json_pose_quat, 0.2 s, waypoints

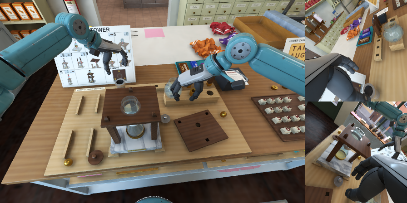R 471 -157 942, 0 0 -100, 25 97 0, 35, tips 15 22 124, 24 72 126, 7 72 126. L 661 101 954, -1 1 -100, -69 72 2, 70, tips 15 -5 124, 24 -89 125, 6 -89 125. Base. Camera 159 -7 1319, 63 -6 -78, -10 -100 0
{"right": {"position": [0.471, -0.157, 0.942], "rotation": [0.001, 0.127, 0.992, 0.000], "gripper": 0.035, "thumb": [0.015, 0.022, 0.124], "index": [0.024, 0.072, 0.126], "middle": [0.007, 0.072, 0.126]}, "left": {"position": [0.661, 0.101, 0.954], "rotation": [0.003, 0.374, -0.928, -0.007], "gripper": 0.070, "thumb": [0.015, -0.005, 0.124], "index": [0.024, -0.089, 0.125], "middle": [0.006, -0.089, 0.125]}, "base": [0.000, 0.000, 0.000]}

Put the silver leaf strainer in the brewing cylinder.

{"right": {"position": [0.471, -0.158, 0.942]}, "left": {"position": [0.683, 0.107, 0.921], "rotation": [0.000, 0.439, -0.898, -0.004], "thumb": [0.015, -0.004, 0.124], "middle": [0.006, -0.090, 0.125]}}
